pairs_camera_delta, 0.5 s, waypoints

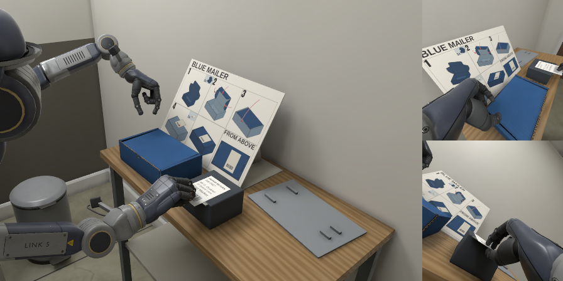R -58 133 867, 64 24 73, 43 -90 -9, 3, tips 15 36 125, 24 54 126, 6 54 126, -10 40 66, -21 39 60. L -199 -94 1141, 6 100 -3, -99 5 -16, 15, tips 15 -25 124, 15 -68 125, 6 -44 75, -10 -40 66, -21 -39 59. Base. Camera 1402, 4 -89 -46

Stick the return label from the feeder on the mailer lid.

R: position x=+1 y=-14 z=-7 rotation rx=-0.3 ry=+0.1 rz=+0.4 grip=-3 thumb thumb_x=+1 thumb_y=+11 thumb_z=-4 index index_x=-1 index_y=-7 index_z=-3 middle middle_x=+0 middle_y=-8 middle_z=-3 ring ring_x=+0 ring_y=+0 ring_z=-5 little little_x=+1 little_y=+1 little_z=-5 | L: position x=+0 y=+0 z=+1 thumb thumb_x=+0 thumb_y=+0 thumb_z=+0 index index_x=+0 index_y=+0 index_z=+0 middle middle_x=+0 middle_y=+0 middle_z=-1 ring ring_x=+0 ring_y=+0 ring_z=+0 little little_x=+0 little_y=+0 little_z=+0 | base forward=+0 left=+0 turn_left=+0.0
